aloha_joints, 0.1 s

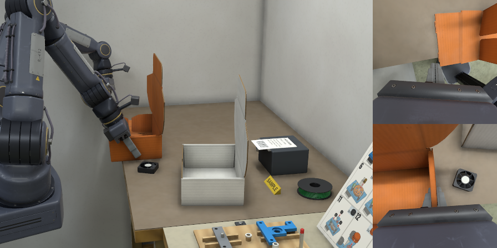R joints -71 47 -43 122 -37 18 89, 420 -55 875, 47 -16 -87, -33 -94 0, 9. L joints 34 35 18 82 -13 63 -44, 500 351 889, 2 -31 -95, -50 -83 26, 0. Torso joints 477. Base. Camera -162 -1395 1459, 47 82 -32, 87 -49 0
[0.599, 0.610, 0.316, 1.432, -0.228, 1.100, -0.766, 0.00, -1.238, 0.814, -0.749, 2.138, -0.649, 0.309, 1.557, 0.08, 0.477, 0.000, 0.000, 0.000]

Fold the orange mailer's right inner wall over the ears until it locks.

[0.639, 0.665, 0.302, 1.488, -0.194, 0.970, -0.687, 0.04, -1.241, 0.826, -0.754, 2.141, -0.650, 0.300, 1.564, 0.06, 0.477, 0.000, 0.000, 0.000]
